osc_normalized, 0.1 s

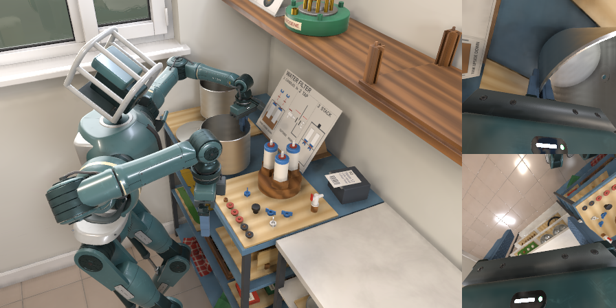R 347 -333 350, 0 0 -100, 0 100 0, 110. L 411 419 130, 1 2 -100, -70 -72 -2, 3. Base. Camera 452 -1111 1108, -5 81 -59, 100 6 0

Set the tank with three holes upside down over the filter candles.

[0.000, 0.000, 0.000, 0.000, 0.000, 0.000, -1.00, -0.034, 0.007, -0.018, 0.007, 0.001, 0.050, 1.00, 0.000, 0.000, 0.000]
